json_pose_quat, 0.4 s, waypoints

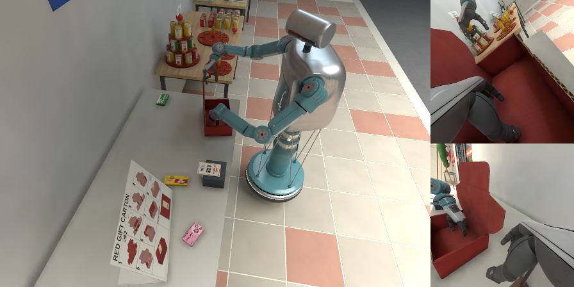R 540 -234 925, -24 48 -84, 88 47 2, 37, tips 15 11 125, 15 83 126, 6 43 74. L 520 39 797, 1 -1 -100, -39 92 -1, 43, tips 17 -5 124, 16 -83 125, 6 -44 73. Base. Camera 555 1197 1912, -3 -66 -75, -100 0 4
{"right": {"position": [0.540, -0.234, 0.925], "rotation": [0.236, -0.489, -0.825, -0.152], "gripper": 0.037, "thumb": [0.015, 0.011, 0.125], "index": [0.015, 0.083, 0.126], "middle": [0.006, 0.043, 0.074]}, "left": {"position": [0.520, 0.039, 0.797], "rotation": [0.002, -0.199, 0.980, -0.004], "gripper": 0.043, "thumb": [0.017, -0.005, 0.124], "index": [0.016, -0.083, 0.125], "middle": [0.006, -0.044, 0.073]}, "base": [0.000, 0.000, 0.000]}

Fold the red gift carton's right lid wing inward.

{"right": {"position": [0.570, -0.221, 0.928], "rotation": [0.272, -0.583, -0.731, -0.225], "gripper": 0.041, "thumb": [0.015, 0.008, 0.125], "index": [0.015, 0.085, 0.126]}, "left": {"position": [0.519, 0.043, 0.780], "rotation": [0.001, -0.204, 0.979, -0.001], "gripper": 0.042, "thumb": [0.016, -0.008, 0.125], "index": [0.015, -0.085, 0.126], "middle": [0.006, -0.044, 0.072]}}
